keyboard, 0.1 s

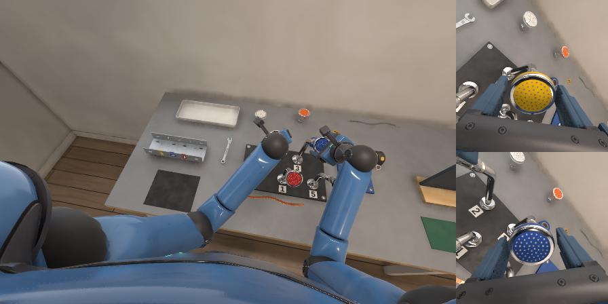R 355 603 427, 1 71 71, 62 -56 55, 76. L 187 605 459, 25 71 66, 84 -49 21, 76. Base. Camera 868, 0 84 55, 100 0 0

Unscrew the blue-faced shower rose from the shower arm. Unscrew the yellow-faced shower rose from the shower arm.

R> x20 L> x22
